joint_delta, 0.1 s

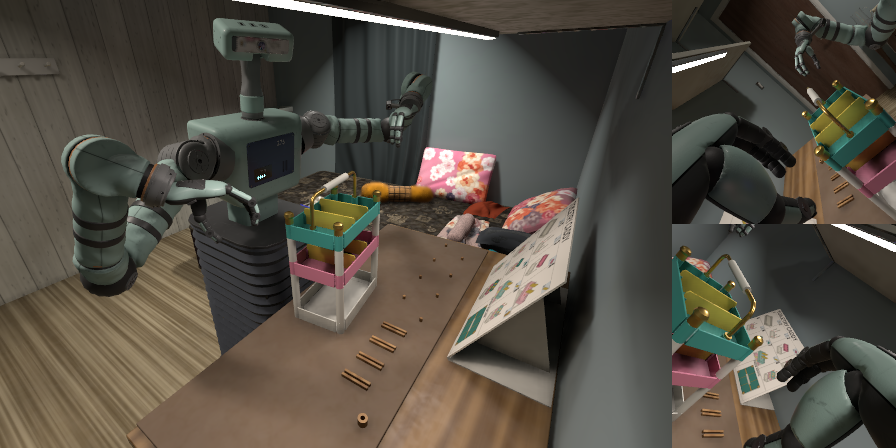R joints 21 55 40 115 143 -119 20, 384 -364 1129, 23 30 -93, 57 73 38, 55, tips 12 5 104, 18 73 105, 4 73 105. L joints 56 71 -12 114 143 -82 1, 418 165 1178, 8 -37 -93, -20 90 -38, 30, tips 13 -18 105, 18 -61 105, 4 -61 105. Torso joints 247. Base. Camera 815 -660 1374, -53 72 -44, 81 59 -2

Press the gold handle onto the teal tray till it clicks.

R498499500492507494492500t500500500i500500500m500500500 L500500500500500500500501t500500500i500500500m500500500 B500500500
